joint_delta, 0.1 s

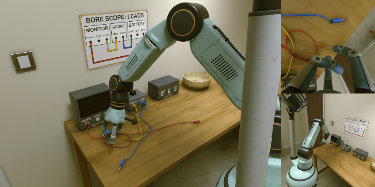R joints -24 32 100 22 37 -84, 437 284 77, -4 29 -96, 0 96 29, 31, tips 0 28 102, 20 11 146, -17 10 147. Torso joints 271. Base. Camera -180 545 629, 74 -50 -45, -57 -82 -3

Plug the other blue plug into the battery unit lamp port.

R488487520471503449499t500500500i500500500m500499499 B500500500
